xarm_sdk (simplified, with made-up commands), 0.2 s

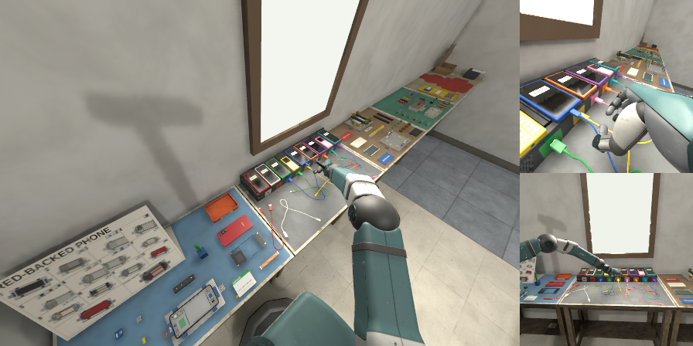R 641 545 88, -5 51 -86, 99 12 1, 12, tips 18 28 106, 17 66 108, 6 43 75. Base. Head 52 50. Camera -12 234 825, 40 51 -77, 79 -62 0
arm.set_servo_cartesian([640.9, 544.6, 88.2, 179.0, -31.0, 97.2])
arm.set_gripper_position(102)
arm.move_thumb(17.5, 28.1, 106.2)
arm.move_index(17.5, 66.0, 108.2)
arm.move_middle(6.2, 43.2, 74.6)
base.move(0.0, 0.0, 0.0)
head.move(52.0, 50.0)

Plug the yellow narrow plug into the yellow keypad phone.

arm.set_servo_cartesian([638.7, 534.1, 87.0, 179.1, -23.6, 103.2])
arm.set_gripper_position(105)
arm.move_thumb(17.3, 28.3, 106.4)
arm.move_index(17.4, 65.9, 108.1)
arm.move_middle(6.2, 43.3, 74.8)
